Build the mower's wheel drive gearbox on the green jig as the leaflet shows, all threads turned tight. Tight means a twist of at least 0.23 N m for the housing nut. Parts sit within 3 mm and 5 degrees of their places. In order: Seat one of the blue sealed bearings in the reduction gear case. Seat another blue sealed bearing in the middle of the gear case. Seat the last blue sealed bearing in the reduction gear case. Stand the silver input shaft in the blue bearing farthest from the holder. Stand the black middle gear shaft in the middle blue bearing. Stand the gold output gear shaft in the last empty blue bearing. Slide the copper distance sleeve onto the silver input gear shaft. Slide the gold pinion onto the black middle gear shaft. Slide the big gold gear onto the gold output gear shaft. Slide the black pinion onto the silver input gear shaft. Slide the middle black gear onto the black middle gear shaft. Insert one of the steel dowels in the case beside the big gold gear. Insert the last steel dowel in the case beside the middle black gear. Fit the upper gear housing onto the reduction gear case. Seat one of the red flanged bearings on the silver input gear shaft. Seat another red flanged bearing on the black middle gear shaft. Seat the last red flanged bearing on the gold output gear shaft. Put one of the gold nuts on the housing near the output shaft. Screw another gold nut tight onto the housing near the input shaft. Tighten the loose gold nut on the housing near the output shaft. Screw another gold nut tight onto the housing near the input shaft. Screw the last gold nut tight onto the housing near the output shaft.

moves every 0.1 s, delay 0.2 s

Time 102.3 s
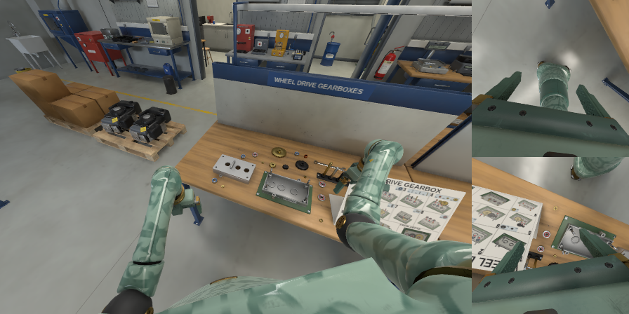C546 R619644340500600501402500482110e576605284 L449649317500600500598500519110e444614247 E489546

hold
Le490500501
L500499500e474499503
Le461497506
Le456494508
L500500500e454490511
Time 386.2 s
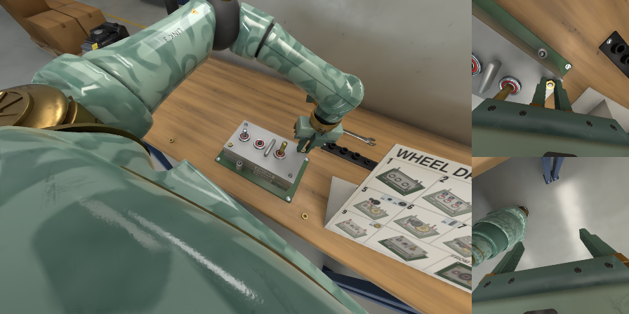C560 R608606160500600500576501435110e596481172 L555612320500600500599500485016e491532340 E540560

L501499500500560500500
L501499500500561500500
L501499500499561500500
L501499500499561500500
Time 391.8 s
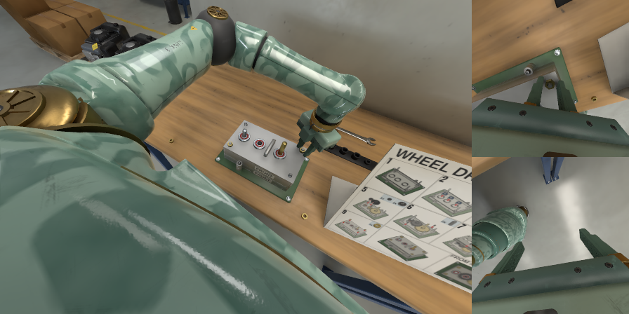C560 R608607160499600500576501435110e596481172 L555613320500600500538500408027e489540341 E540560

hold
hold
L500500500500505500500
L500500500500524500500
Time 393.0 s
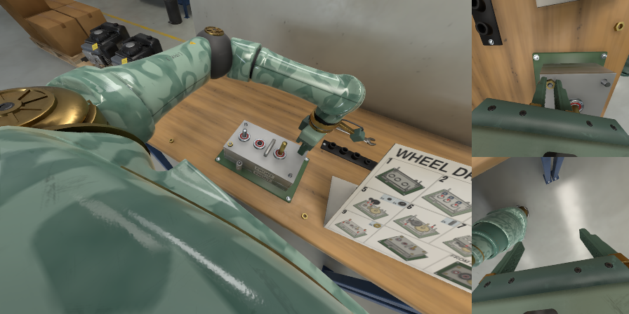C560 R608607160499600500576501435110e596481172 L555613320500600499421500439016e487548341 E540560

L501499502500560499500
L502499502500560499500
L502499502500560499500
L503499502501560499500
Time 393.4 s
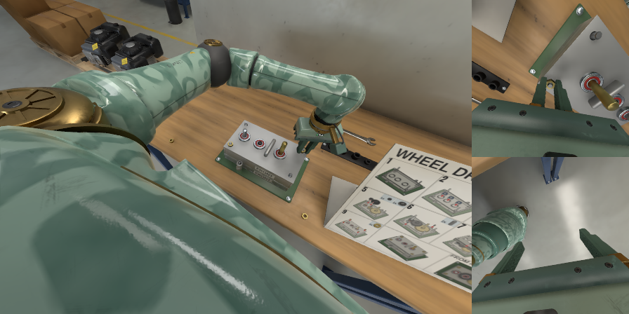C560 R608606160500600500576501435110e596481172 L554613320500600499402500520016e486553341 E540560

L503499502501560499500
L503499502500560499500
L504499502500556499500
L504499502500536498500
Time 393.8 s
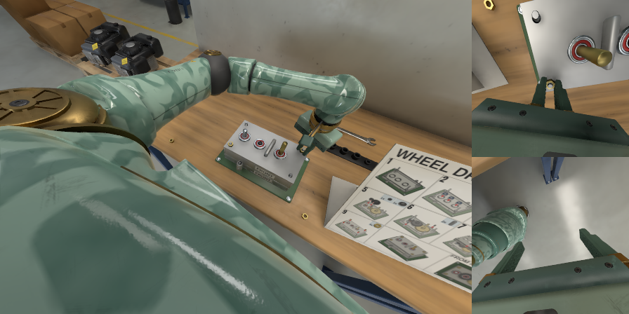C560 R608606160500600500576501435110e596481172 L554613320499600500452500587016e486558339 E540560

L503499501
L502499501501504499500
hold
hold
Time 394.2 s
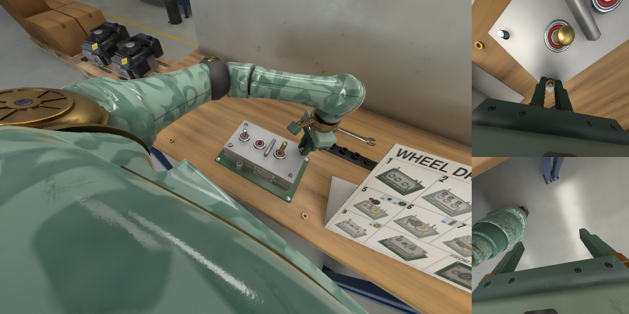C560 R608606160500600500576501435110e596481172 L555613320500600499491501600018e486561339 E540560

L502499501500500499510
L502499501500500499509
hold
hold
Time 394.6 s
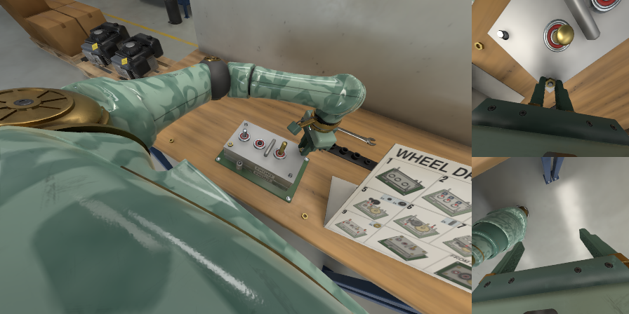C560 R608607160500600500576501435110e596481172 L555613320500600500492500600027e486561339 E540560

hold
hold
hold
L499492500
L497484501500499500500
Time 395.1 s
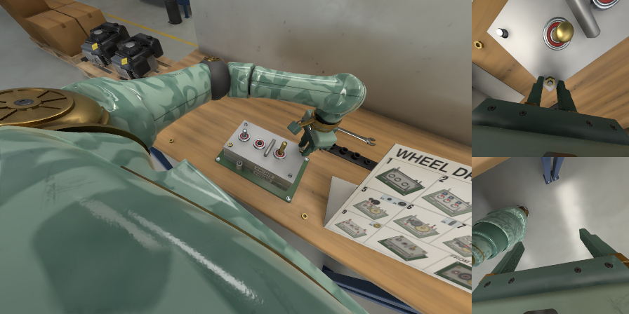C560 R608607160500600500576501435110e596481172 L555613320500600500492500600027e486561338 E540560

L487479508500491500500
L474479517500480500500
L459483528500467500500
L448489535500457500500
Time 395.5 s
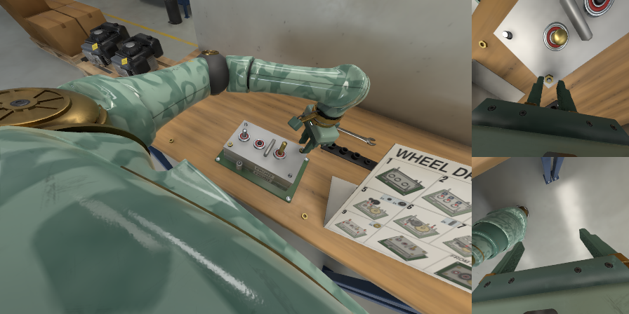C560 R608607160499600500576501435110e596481172 L553608321500600500487500599027e484557341 E540560

L443493538500451501500
L443495538500448501508
L445495536500447501500
L447496533500447501500
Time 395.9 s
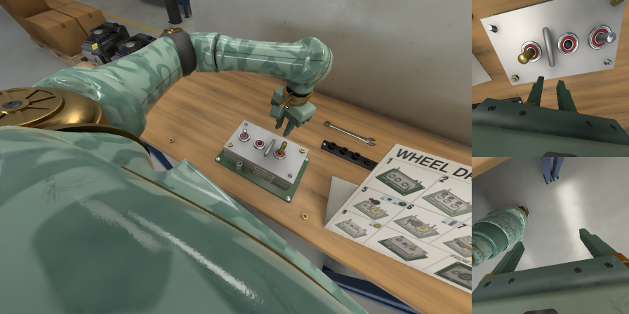C560 R608606160499600500576501435110e596481172 L534602334501600500436500577027e463549348 E540560

L447498529500446500500
L447501524500447500500
L446505519500447501500
L446507514500447501500
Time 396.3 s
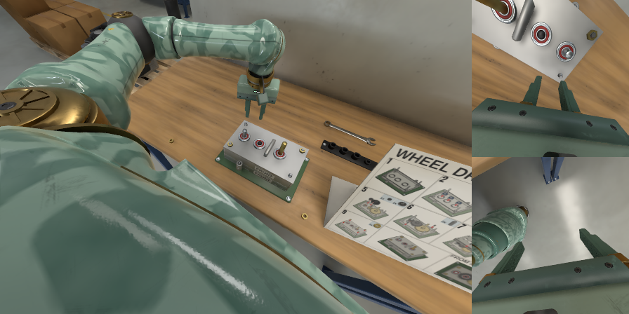C560 R608607160499600500576501435110e596481172 L512601348500600500401500512035e440544349 E540560

L445511508500447500500
L445513502500447500500
L445517496500447500500
L445519493500448501500
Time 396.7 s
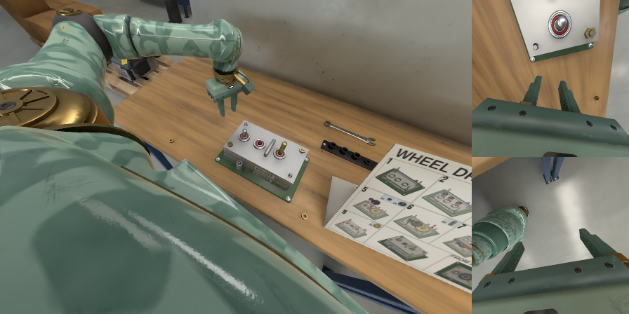C560 R608607160499600500576501435110e596481172 L486605355501600500427501432035e414541340 E540560

L443520491500448501500
L441521490500447500500
L438523489500448500500
L438523489500452500500
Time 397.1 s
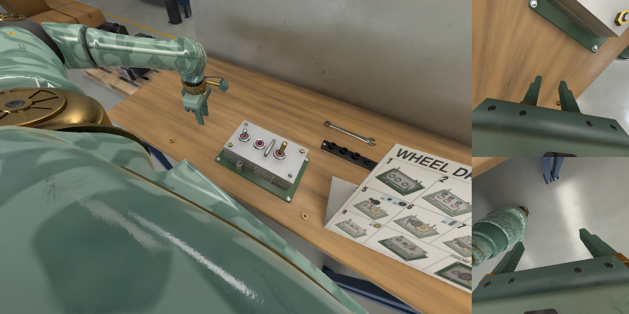C560 R608607160499600500576501435110e596481172 L466611352500600500485500401035e400539330 E540560

L445522491500460500500
L455520493500469500500e483491474
L470517495500480500500
L485513497500488500500
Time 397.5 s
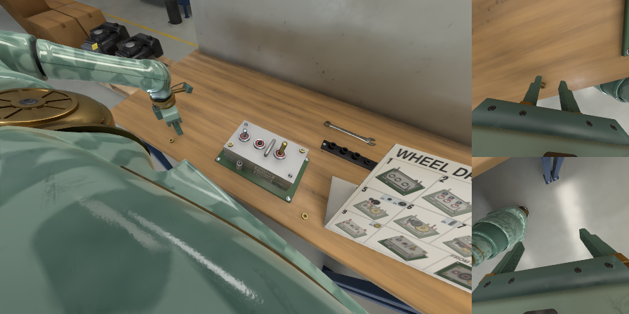C560 R608606160500600500576501435110e596481172 L441621348500600501551501414035e387532315 E540560

L495508499
hold
L500500500
hold
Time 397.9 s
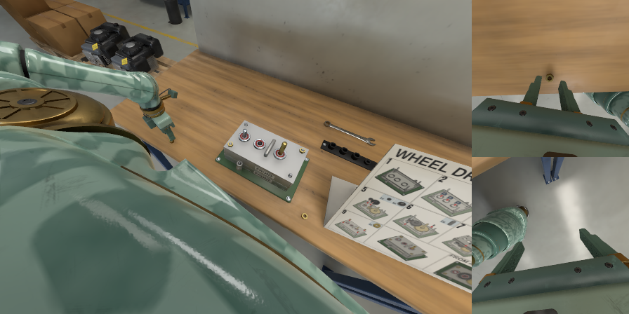C560 R608607160500600500576501435110e596481172 L433627347500600501568500427035e385532311 E540560

hold
L499503499
L498508499500501500500
L498514498500502500500
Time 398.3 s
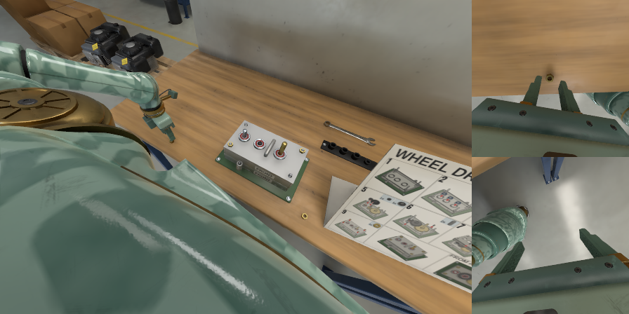C560 R608607160500600500576501435110e596481172 L433627347500600501568500426035e385532311 E540560

L498517498500503500500
L499515499
L499511500
L500505500
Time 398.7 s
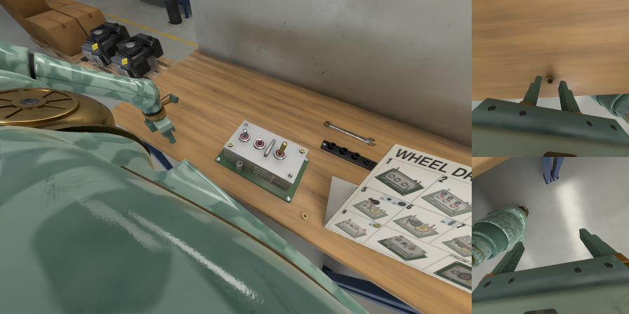C560 R608607160500600500576501435110e596481172 L432632346500600501566500425035e386533313 E540560

hold
hold
L500500500500500500465
hold
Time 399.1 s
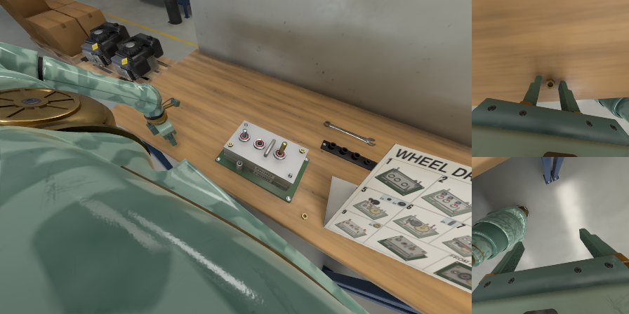C560 R608607160500600500576501435110e596481172 L432635346500600501565500424035e387534315 E540560

hold
hold
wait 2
L500492500
L502484500500499500500
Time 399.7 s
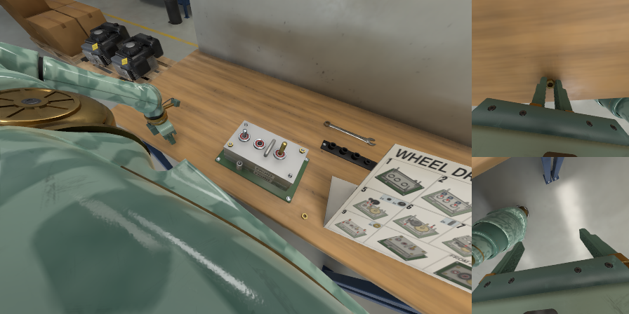C560 R608607160500600500576501435110e596481172 L432635346500600501565500424016e387534315 E540560

L513473500500496500500
L526466501500493500500
L544466502500490500500
L558471502500488500500
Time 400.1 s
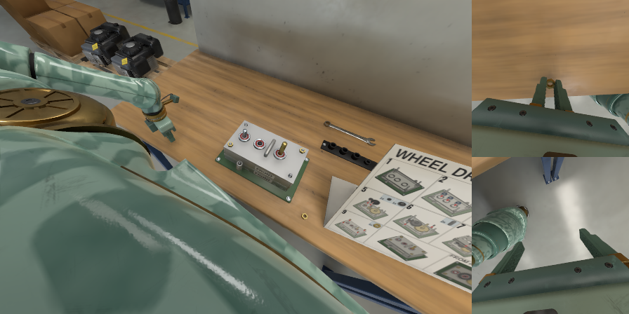C560 R608607160500600500576501435110e596481172 L434629347500600501567500426016e386532313 E540560

L567476502500486500500
L569480502499485500500
L570482503499484500500
L569482503500484500500
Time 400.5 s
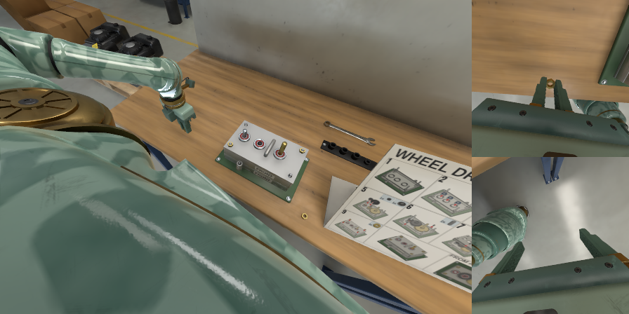C560 R608607160500600500576501435110e596481172 L456617347500600501578501438016e393536323 E540560

L569482502501485499500e557509537
L568482502500485499500
L562484502500488499500
L553489501500491500500
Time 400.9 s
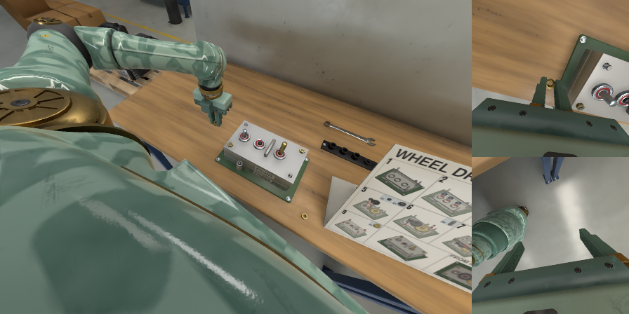C560 R608607160500600500576501435110e596481172 L485610348499600500590500457016e415543340 E540560

L535497500500494499500
L520504500500496499500
L507505500
hold
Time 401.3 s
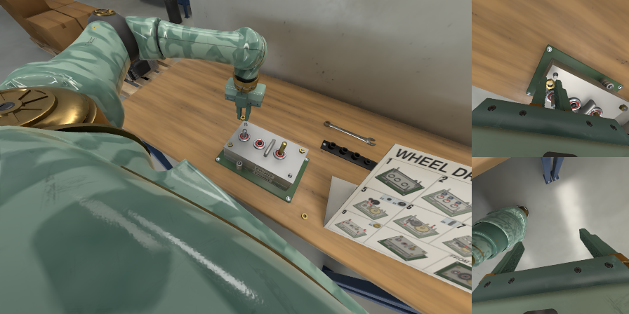C560 R608607160499600500576501435110e596481172 L506605349499600499595500470016e435543348 E540560

hold
L499503501
L499506501
L499507501
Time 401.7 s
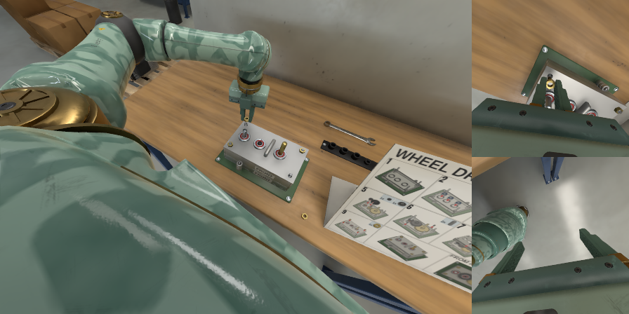C560 R608607160500600500576501435110e596481172 L509606349500600499596500471016e437544348 E540560

L500507500
L500508500
L500507500
L500504499
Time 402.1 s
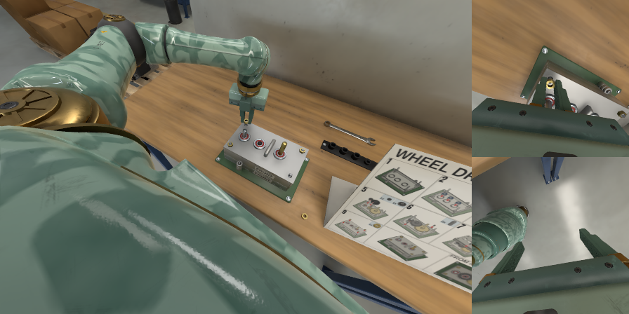C560 R608607160500600500576501435110e596481172 L508610349500600499596500471016e437545348 E540560

hold
hold
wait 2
L500502500
L500503500
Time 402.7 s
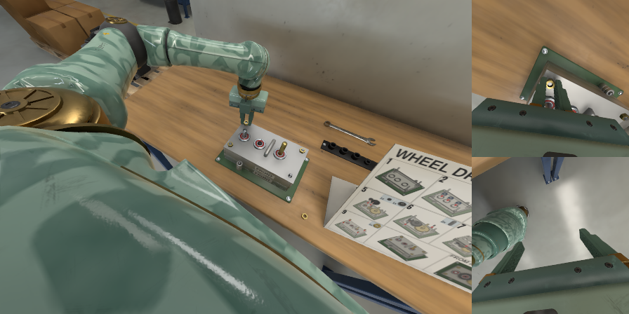C560 R608607160500600500576501435110e596481172 L508611349500600499596500471016e438546348 E540560

L499503500
L500501500
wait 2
L500501500500522500500
L500501500500545500500
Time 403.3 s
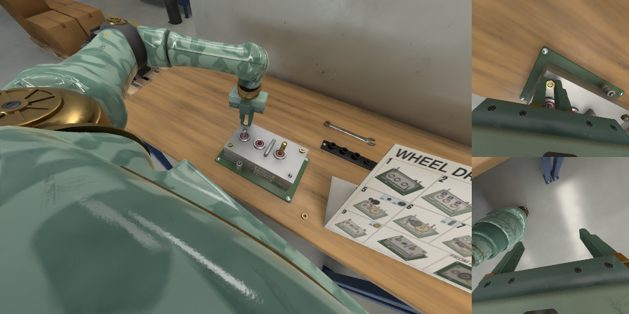C560 R608607160500600500576501435110e596481172 L508612349500600499596500471016e437546348 E540560

L500501500500556500500
L500501500500557499500
L500501500500557499500
L500501501500557500500
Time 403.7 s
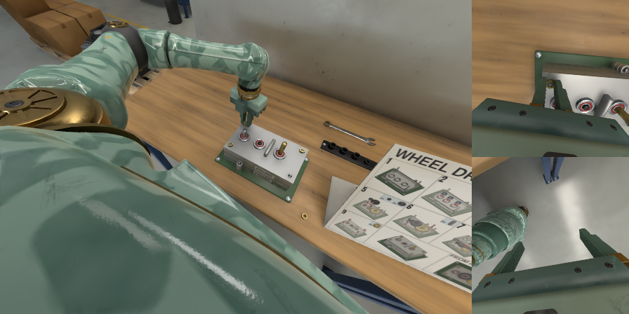C560 R608607160499600500576501435110e596481172 L508612349500600499570500429016e437548348 E540560

L500501501500557500500
L500501501500557500500
L500501501500556500500
L500501501500557499500
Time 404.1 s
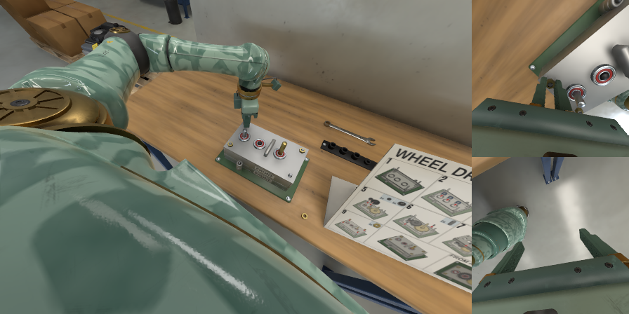C560 R608607160500600500576501435110e596481172 L508612349500600499497499400016e437551348 E540560

L500501502500557499500
L500501502500557499500
L500501502500557500500
L500501502501557500500
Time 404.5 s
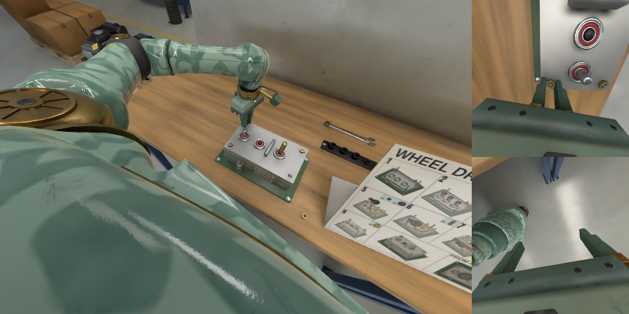C560 R608607160500600500576501435110e596481172 L508612349500600499426499433016e437553347 E540560

L501501502501557499500
L501501502500557499500
L501501502500557499500
L501501502500556499500
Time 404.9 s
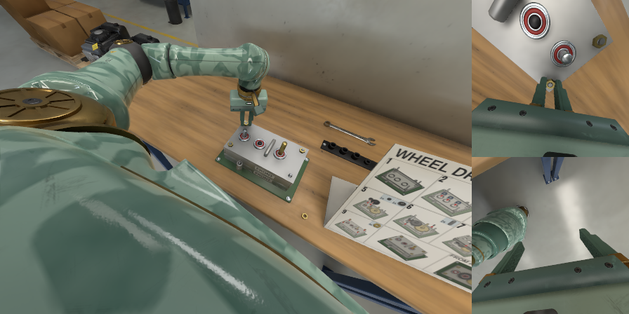C560 R608607160500600500576501435110e596481172 L508612349500600499400500508016e437556346 E540560

L501501502500556499500
L502501502500557499500
L502501502500557499500
L502501502500557499500
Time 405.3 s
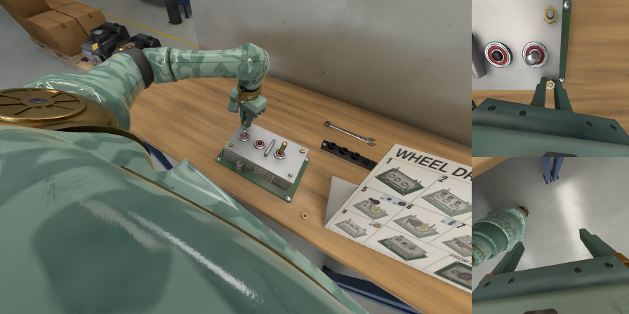C560 R608607160500600500576501435110e596481172 L508612349499600499437500577016e437558346 E540560

L502501502500557499500
L502501501500553499500
L502501501500535499500
hold
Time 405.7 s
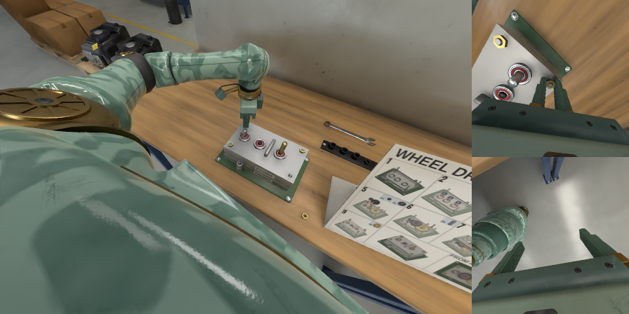C560 R608607160500600500576501435110e596481172 L508612349499600500512500599016e437561345 E540560

hold
hold
L502501501499500499511
hold
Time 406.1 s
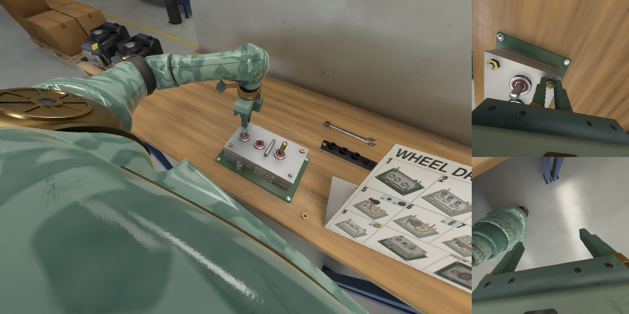C560 R608607160500600500576501435110e596481172 L508612349499600500542500591016e437562344 E540560

hold
hold
L499499500501487500500
L500499500501464500500
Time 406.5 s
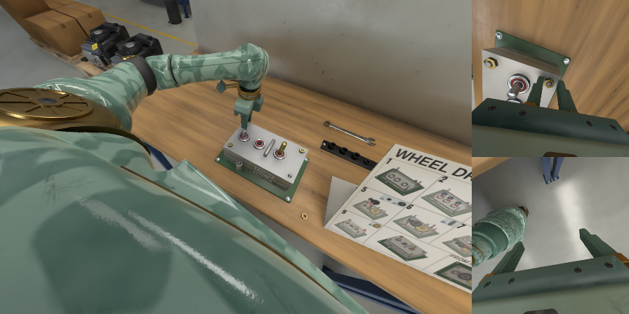C560 R608607160499600500576501435110e596481172 L508613349500600499542501591027e437562344 E540560

L500499500500447500500
L500500500500440500500
L499500500500439500500
L500500499500440500500
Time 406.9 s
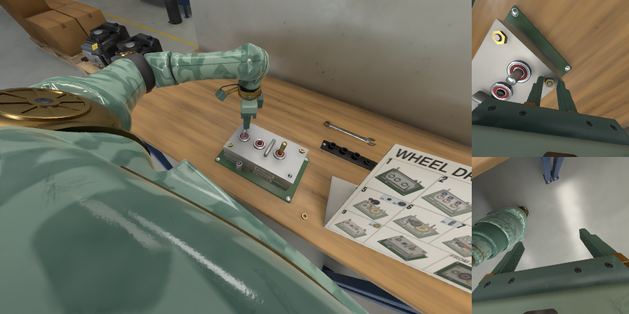C560 R608607160500600500576501435110e596481172 L508612349500600500489500599027e437560345 E540560

L500499499500440500500
L500499500500440500500
L499500500500439500500
L499500500500439500500
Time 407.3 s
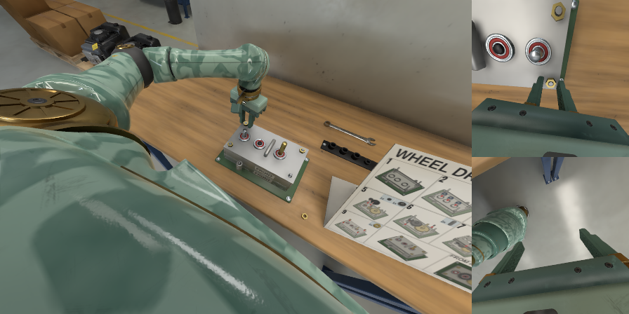C560 R608607160500600500576501435110e596481172 L508613349500600500411500546027e437557346 E540560

L500499500500439500500
L500499500500440501500
L500500499500440501500
L500500499500440500500
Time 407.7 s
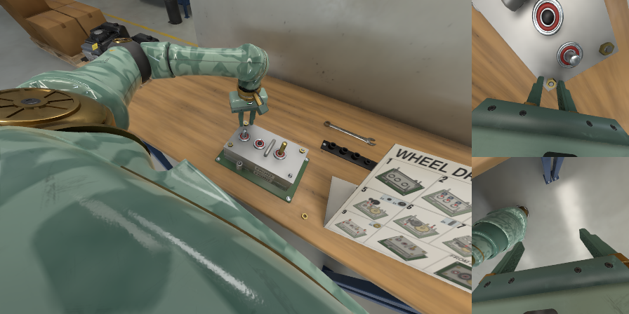C560 R608607160500600500576501435110e596481172 L508612349500600500404500471027e437554346 E540560

L500499500500440500500
L499500500500439500500
L500500500500439500500
L500500499500440500500
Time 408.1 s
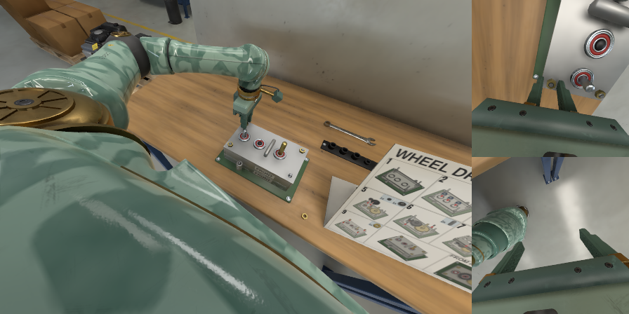C560 R608607160500600500576501435110e596481172 L508613349500600500460500408027e437552347 E540560

L500499500500440500500
L499499500500439500500
L499499500500439500500
L500500499500440500500
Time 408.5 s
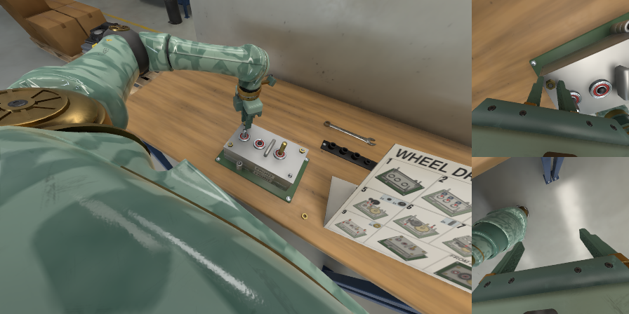C560 R608607160500600500576501435110e596481172 L508613349500600500545500411027e437549348 E540560

L500499500500440500500
L500500500500439500500
L500499500500452500500
L500500499500476500500
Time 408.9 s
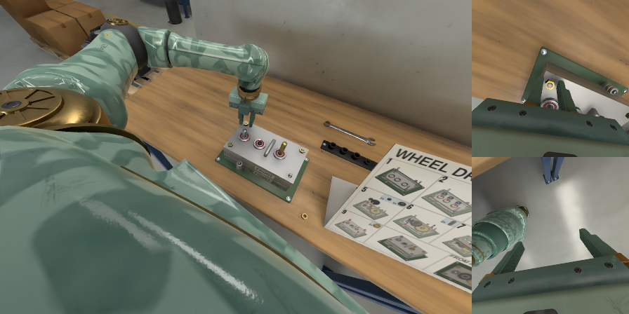C560 R608607160500600500576501435110e596481172 L508612349500600500597500477027e438547348 E540560

L499500500500493500500
hold
hold
L500499500500501500473
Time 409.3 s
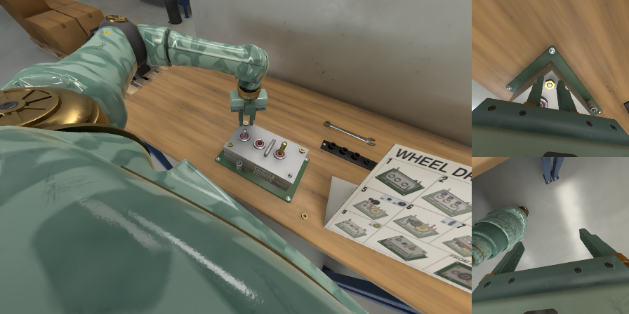C560 R608607160500600500576501435110e596481172 L508613349500600499600500510027e438545348 E540560

hold
hold
hold
L501499499500513500500
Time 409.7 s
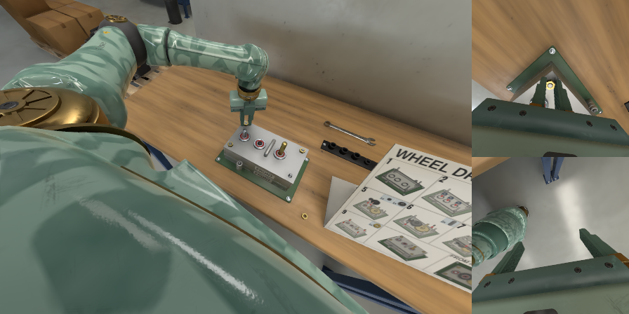C560 R608607160500600500576501435110e596481172 L508613349500600499600500509016e438545348 E540560

L501499499500536500500
L501500499500553500500
L500500499500560500500
L500500500500561500500
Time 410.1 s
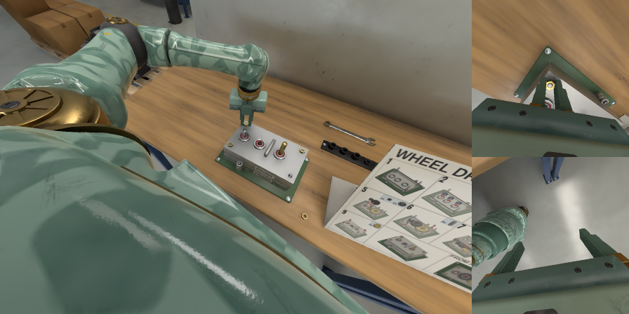C560 R608607160500600500576501435110e596481172 L508613349500600500597500476016e438546348 E540560

L500500500499561500500
L500500500499560500500
L499500500500560499500
L499499501500561499500
